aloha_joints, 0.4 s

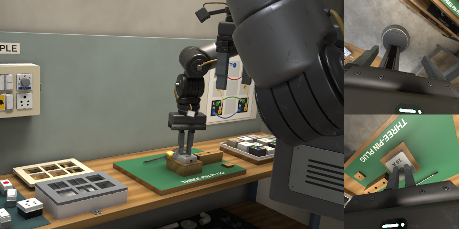R joints 102 32 -125 82 -63 14 0, 591 -327 945, 0 0 -100, 64 77 0, 15. L joints 147 -4 -101 114 -47 45 -140, 313 -47 1228, 0 0 -100, 0 -100 0, 110. Torso joints 784. Camera -69 762 1344, 54 -81 -22, -82 -56 7
[2.564, -0.069, -1.758, 1.984, -0.828, 0.778, -2.444, 1.00, 1.781, 0.555, -2.179, 1.425, -1.102, 0.246, -0.003, 0.13, 0.784]

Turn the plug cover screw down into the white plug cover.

[2.565, -0.070, -1.758, 1.984, -0.828, 0.778, -2.444, 1.00, 1.794, 0.546, -2.211, 1.424, -1.076, 0.264, -0.978, 0.13, 0.784]
